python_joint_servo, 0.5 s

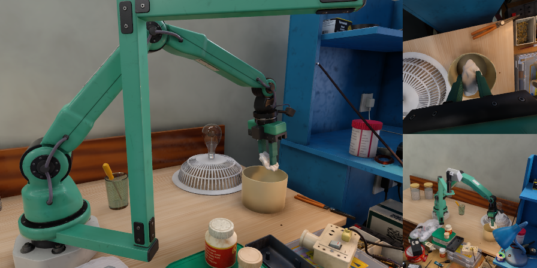R joints 51 35 80 56 172, 363 -444 144, 10 -12 -99, -68 -73 2, 28. Camera -397 -440 396, 94 26 -23, 27 -96 0
arm.servo_j([0.885, 0.616, 1.399, 0.974, 3.002])
arm.gripper.move(0.028)

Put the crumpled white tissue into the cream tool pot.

arm.servo_j([0.883, 0.754, 1.337, 0.997, 2.996])
arm.gripper.move(0.027)
